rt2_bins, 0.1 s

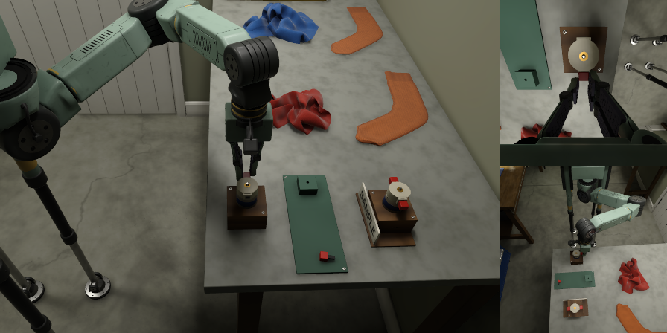R 664 -51 95, 0 -1 -100, -100 0 0, 15. Base. Camera 621 -599 683, 6 68 -73, 100 -5 4

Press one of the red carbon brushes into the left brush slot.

0 128 127 128 128 128 128 200 128 128 128
